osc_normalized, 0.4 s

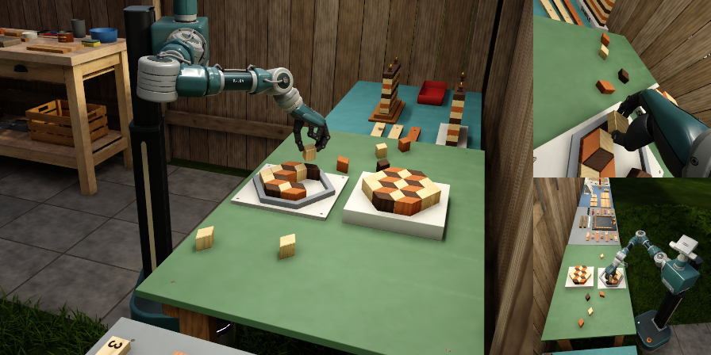R 433 -326 105, 0 0 -100, 99 17 0, 30, tips 15 25 124, 23 70 126, 7 70 125, -10 43 56, -22 41 51. Base. Camera 298 -1746 650, 1 91 -41, 100 0 1

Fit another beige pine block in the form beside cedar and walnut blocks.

[-0.137, -0.341, -0.085, 0.005, -0.005, -0.022, 0.69, 0.000, 0.000, 0.000, 0.000, 0.000, 0.000, 0.000, 0.000, 0.000, 0.000, 0.000, 0.000, 0.000, 0.000, 0.000, 0.000, 0.000, 0.000]
